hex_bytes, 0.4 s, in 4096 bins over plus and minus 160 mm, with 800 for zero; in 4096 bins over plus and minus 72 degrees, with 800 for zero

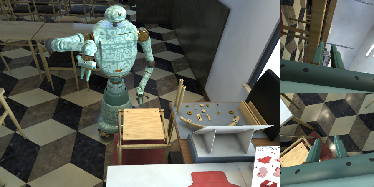R -337 797 1085, -18 87 -47, -93 0 37, 33. L 67 1248 1315, 5 0 -100, 0 -100 0, 18. Base. Camera 1976, 3 65 76, 100 -5 0

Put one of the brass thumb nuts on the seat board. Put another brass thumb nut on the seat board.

78772975F8497FE781A647DEAA288A8AB7BB842A59800800800
